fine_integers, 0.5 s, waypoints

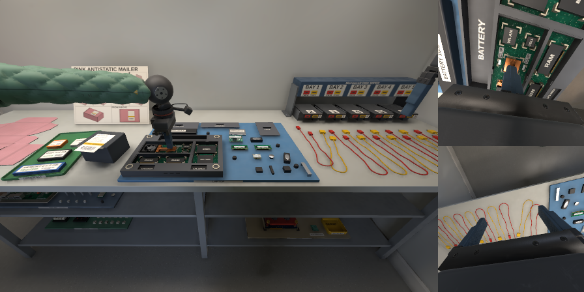R 525 -511 1103, 0 0 -100, 0 100 0, 110. L 686 189 900, 0 0 -100, -100 0 0, 0. Head 0 33. Camera 148 -2 1256, 83 0 -56, 0 -100 0
52517,-51100,110335,30,-31386,-36,11000,68579,18862,89986,22208,-22172,-53,0,10,5842

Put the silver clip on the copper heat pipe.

52422,-51079,110376,38,-31393,-42,11000,67399,14226,93177,23802,-20479,-20,2100,7,5842
